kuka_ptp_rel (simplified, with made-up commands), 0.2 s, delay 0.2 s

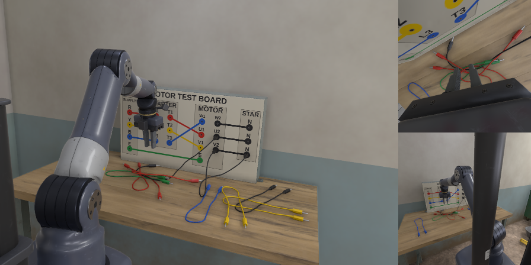R joints -11 45 56 -3 71 23, 645 105 128, 15 -2 -99, -18 -98 0, 22. Torso joints 392. Base. Camera -459 -458 503, 92 30 -25, 32 -94 5

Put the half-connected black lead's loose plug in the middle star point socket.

PTP_REL {A1 -0.99, A2 -0.99, A3 3.27, A4 -1.88, A5 -6.62, A6 7.52}
